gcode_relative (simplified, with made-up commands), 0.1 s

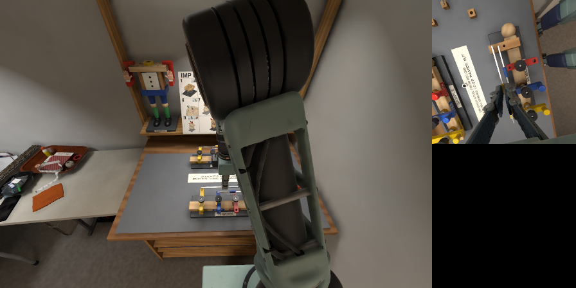R 394 88 993, -1 0 -100, -100 0 1, 7. Base. Camera 3 133 1588, 73 -2 -68, -2 -100 0

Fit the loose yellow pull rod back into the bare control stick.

G91 G1 X0.4 Y0.1 Z-1.1 A0.0 B0.0 C0.0 S0.0
